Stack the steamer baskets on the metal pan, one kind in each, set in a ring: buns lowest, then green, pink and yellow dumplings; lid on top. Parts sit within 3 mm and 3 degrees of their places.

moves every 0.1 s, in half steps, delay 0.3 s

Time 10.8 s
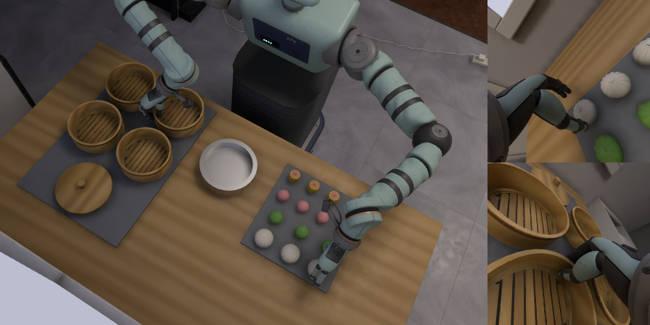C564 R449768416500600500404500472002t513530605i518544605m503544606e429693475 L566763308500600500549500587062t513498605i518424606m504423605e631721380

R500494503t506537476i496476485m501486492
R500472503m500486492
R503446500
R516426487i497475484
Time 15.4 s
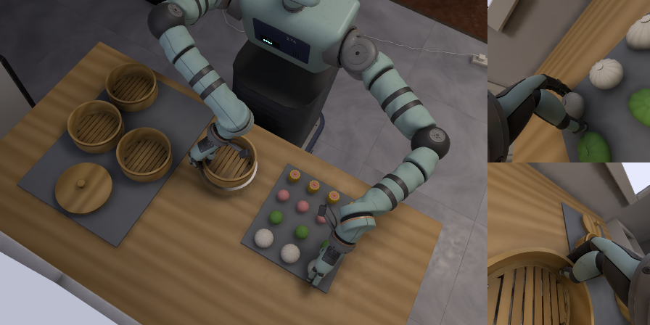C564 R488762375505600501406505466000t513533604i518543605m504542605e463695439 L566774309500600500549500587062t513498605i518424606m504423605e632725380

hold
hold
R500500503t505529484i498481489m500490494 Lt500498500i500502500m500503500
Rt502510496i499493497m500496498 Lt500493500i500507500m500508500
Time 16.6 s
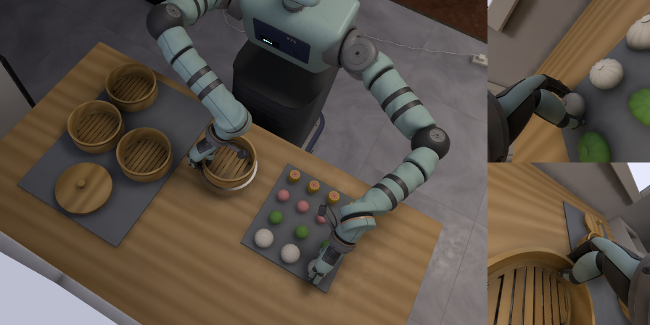C564 R488763375507600501406507466004t513529604i518546605m504545605e462696439 L566774309500600500549500587045t513490605i518433605m503433605e632725380

Rt500498500
Li499508499m500506499
R497492503 L500492503t501489499
R497472503 L497472503
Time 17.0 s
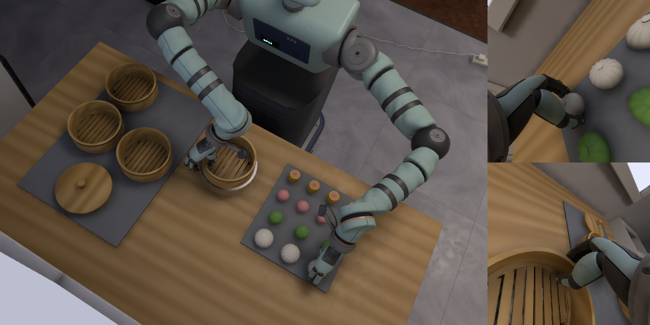C564 R488763375507600501406507466027t513519604i518558605m504559605e462696439 L566774309500600500549500587041t513488605i518435605m503434605e632725380

R497450503e499484507 L492448509500498500500
R489432507 L475434528500492500500
R472424509 L453430549500488500500
R443436516502502501500 L437438565500480500500t500488498i500507499m500505499
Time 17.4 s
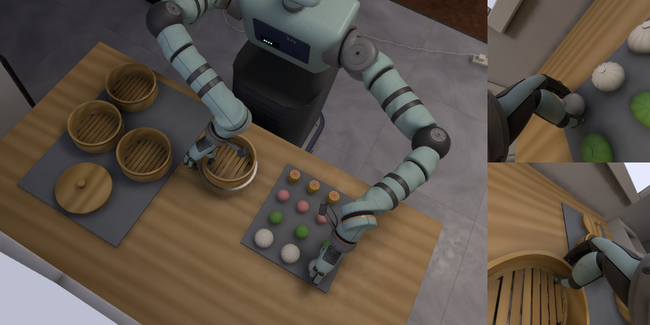C564 R487759375507600501406507466028t513519604i518559605m504560605e462694440 L566770309500600500549500587038t513487605i517436605m503436605e632724380

R414454523 L431452573501474498500e464478484
R400472525499502502500 L424460575501470498500e448476478
R397484525499504504500 L423466576500468500500
R396490527 L424470578500468500500
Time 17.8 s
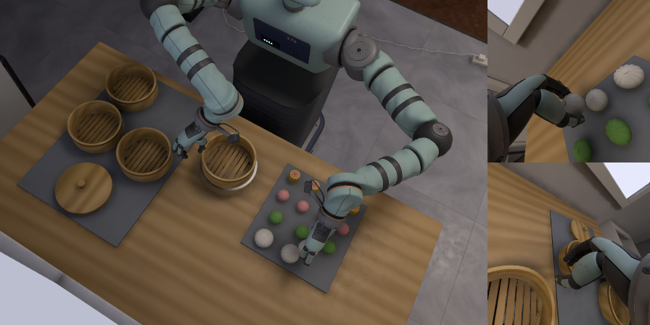C564 R479745377506600501406506466028t513519604i518559605m504560605e459687446 L555757320500600500538501593036t513486605i517437605m503437605e630718380

R397496525500504503500 L426476579501468498500
R396500527 L422478581501468498500
R396502527500502503500 L420482580500468500500
R396504527499504504500 L420484580500468500500
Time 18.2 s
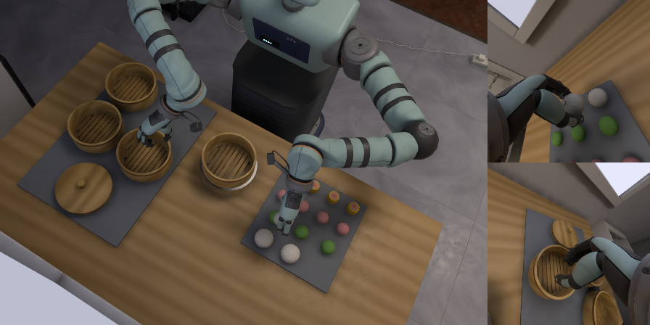C564 R456743382504600501405505468028t513519604i518559605m504560605e447685456 L539751336500600499514501599035t513485604i517437605m503437605e618713375

R399506526 L423486579500466500500
R399510526499504504500 L423490579502466501500
R400510525 L423494579502468501500
R407512523 L425500580500472500500e385448546
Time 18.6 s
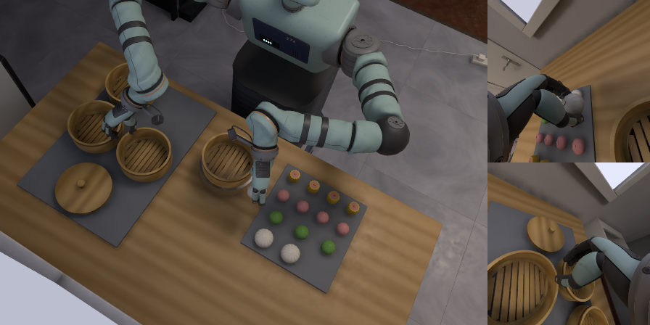C564 R433744387503600501404503471028t513519604i518559605m504560605e438687466 L521748353500600499490501599035t513485604i517437605m503437605e597705373

R418512521499502502500e479530516 L427508577500478500500e390446560
R441510516 L443520562502486501500e412466555
R464510509 L460532543502492501500e439486541
R486500504 L482532522e463496524
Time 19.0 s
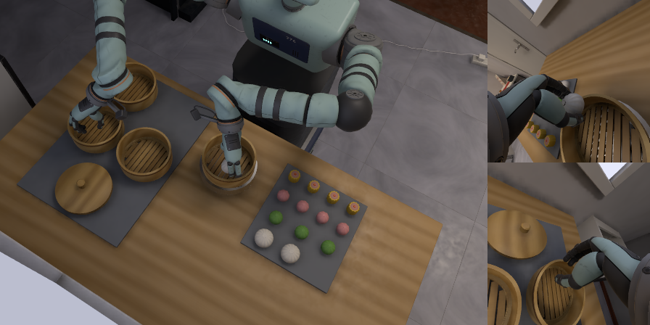C564 R411747392502600501404502472028t513519604i518559605m504560605e431691473 L504748370501600499467501595035t513485604i517437605m503437605e572693381

R500498503500500503500 L499532507e482504509
L504516501e494506501
L503502500e496506499
hold
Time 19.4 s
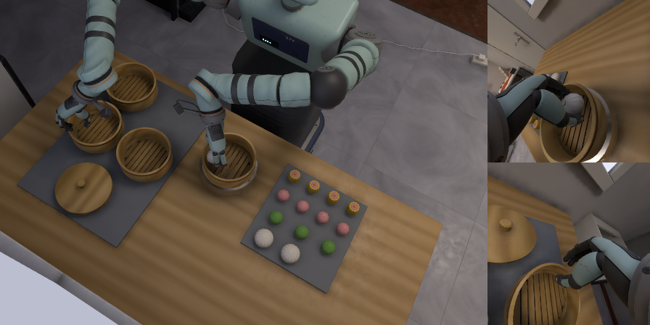C564 R403749394501600500404501473028t513519604i518559605m504560605e429694475 L496755378501600500462500593035t513485604i517437605m503437605e558687390

hold
hold
hold
R506496499 L506498499
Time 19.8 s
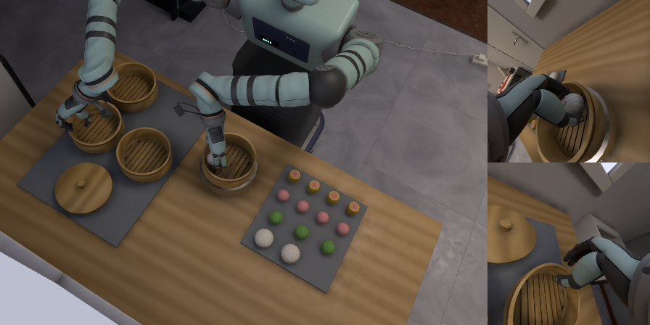C564 R403749394501600500404501473028t513519604i518559605m504560605e429694475 L496757378501600500462500593035t513485604i517437605m503437605e557687391

R506494499 L507498498
hold
R504496501
hold
hold
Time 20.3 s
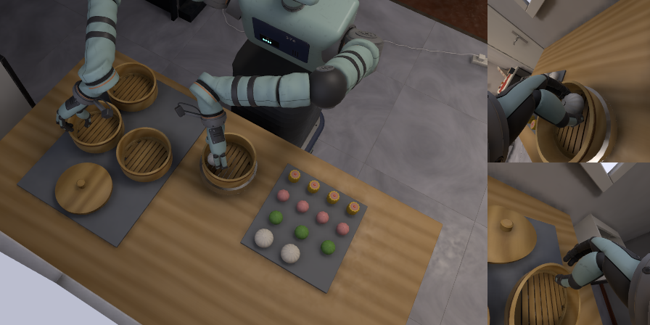C564 R404749393501600500404501473028t513519604i518559605m504560605e429694475 L497757378500600500462500593035t513485604i517437605m503437605e557687391

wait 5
L504516501499500502500
L504536501
L503538500
L503530500
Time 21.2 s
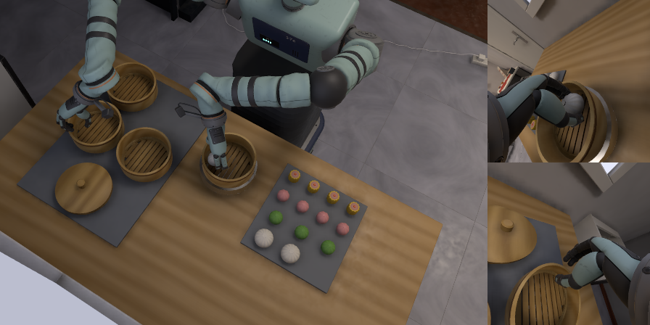C564 R404749393501600500404501473028t513519604i518559605m504560605e429694475 L497757378500600500462500593035t513485604i517437605m503437605e557687391

L504516501
hold
hold
L502496501
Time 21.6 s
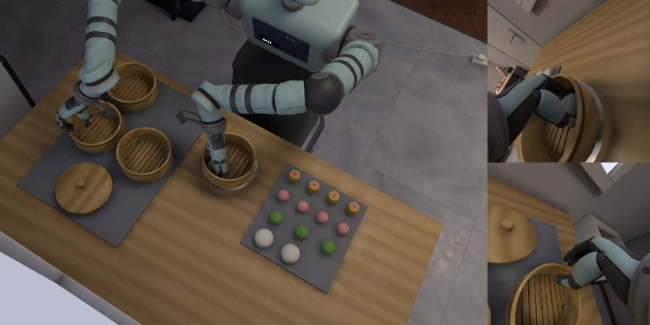C564 R404749393501600500404501473028t513519604i518559605m504560605e429694475 L497766377500600500462500593035t513485604i517437605m503437605e556691389

Lt500492499i500505500m500503500
Lt500497500i500502500m500501500
Lt500501500i500499500m500499500
Lt500501500
Lt500502500i500498500m500498500
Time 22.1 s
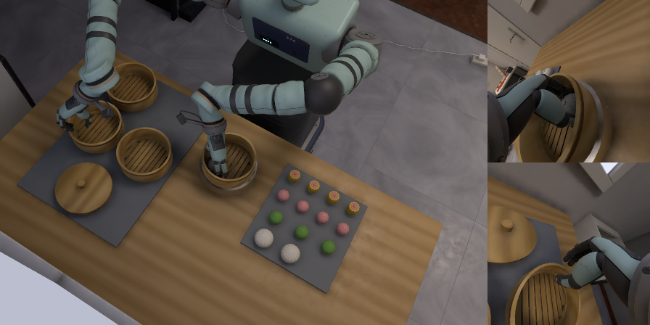C564 R404749393501600500404501473028t513519604i518559605m504560605e429694475 L497766377500600500462500593035t513485604i517437605m503437605e556691389

Lt500502500i500498500m500498500
Lt500505500i500494500m500494500
Lt500509500i500491500m500491500
Lt500507500m500492500
hold
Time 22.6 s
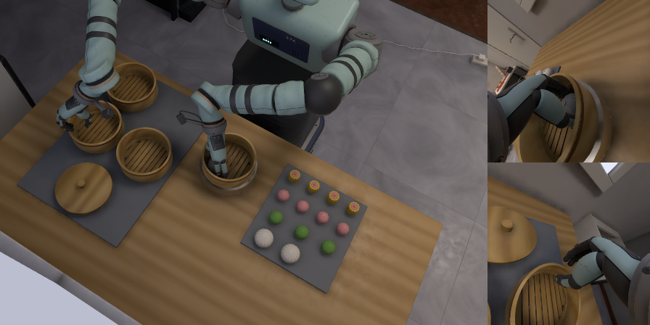C564 R404749393501600500404501473028t513519604i518559605m504560605e429694475 L497766377500600500462500593042t512489605i517434605m503434605e556691389

hold
hold
L503494500
L503474500
L504448501
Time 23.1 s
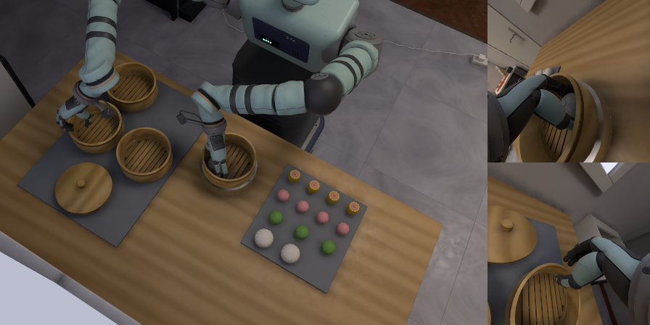C564 R404749393501600500404501473028t513519604i518559605m504560605e429694475 L497766377500600500462500593058t512496605i517426605m503426605e556691389

L506422499500502500500
L511406493500504500500
L531416471500512500500e553476486
L550438448500522500500e583498461
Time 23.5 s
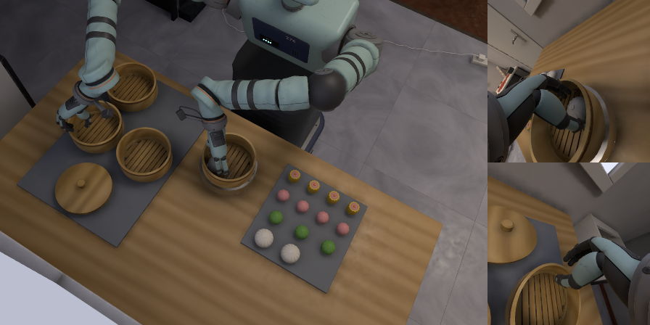C564 R404749393501600500404501473028t513519604i518559605m504560605e429694475 L497758377500600500463500593058t512496605i517426605m503426605e557688390

L565468429500530500500
L571492421500534500500
L572508424500536500500
L570516426498536499500
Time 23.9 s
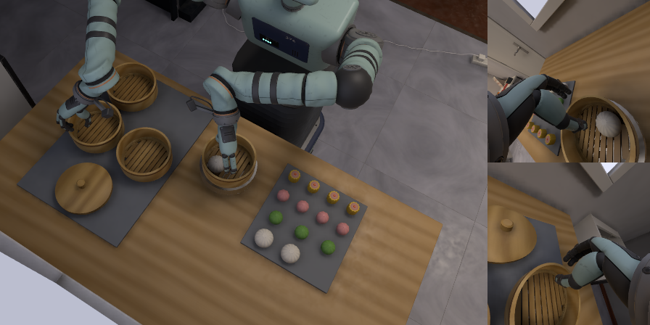C564 R404749393501600500404501473028t513519604i518559605m504560605e429694475 L504743369499600500475500597058t512496605i517426605m503426605e569682388

L569522424498538499500
L569526424500538500500
L568532426500536500500
L566534428499536502500
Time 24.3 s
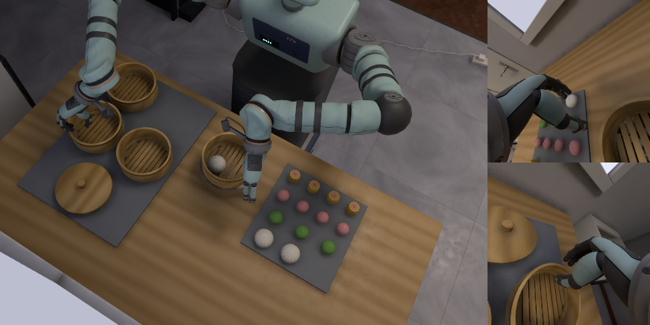C564 R404749393501600500404501473028t513519604i518559605m504560605e429694475 L520745352500600500502500600058t512496605i517426605m503426605e593690378

L566536428499536502500
L565538429500536500500
L560538435500530500500
L552536445499520502500
